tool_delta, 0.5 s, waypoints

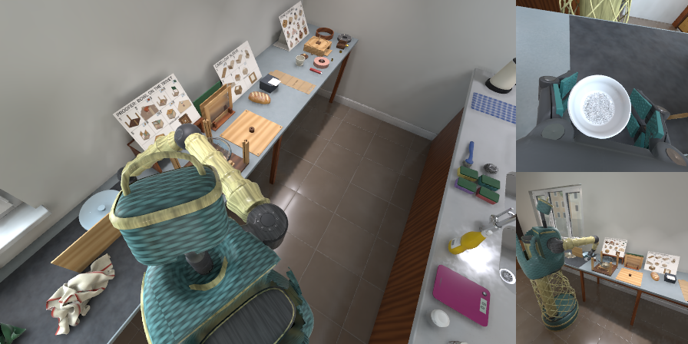R -562 1204 537, 45 64 -62, -81 0 -59, 86. Base. Camera 1237, 2 83 56, 100 -2 0

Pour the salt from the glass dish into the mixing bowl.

R535484469506500495494
